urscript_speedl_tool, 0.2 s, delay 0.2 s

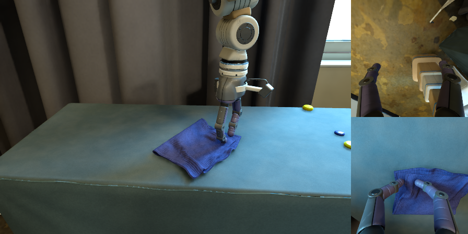R 118 301 518, -2 100 -3, -59 -4 -81, 23, tips 0 -20 146, 0 20 146. L -845 97 195, 0 100 0, 78 0 63, 126, tips 0 75 146, 0 -74 147. Camera 320, -1 44 90, 100 3 0

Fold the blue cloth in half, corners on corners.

speedl(in_tool([0.000, 0.000, 0.000, 0.00, 0.00, 0.00]), a=5) # right
rq_move(234) # right
set_thumb([0.000, 0.017, 0.000]) # right
set_index([0.000, -0.014, 0.000]) # right
speedl(in_tool([0.000, 0.000, 0.000, 0.00, 0.00, 0.00]), a=5) # left
rq_move(0) # left
set_thumb([0.000, 0.000, 0.000]) # left
set_index([0.000, 0.000, 0.000]) # left
